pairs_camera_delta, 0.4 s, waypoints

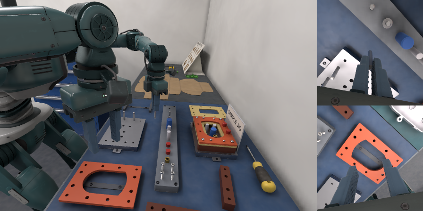R -109 70 337, -4 90 43, -66 30 -69, 40. L -13 6 674, -3 90 44, 43 41 -80, 7. Base. Camera 1202, 4 -90 -43

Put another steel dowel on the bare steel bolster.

R: position x=+0 y=+0 z=+0 | L: position x=-76 y=+45 z=-82 rotation rx=-0.2 ry=+0.0 rz=+0.1 grip=-7 | base forward=+0 left=+0 turn_left=+0.0
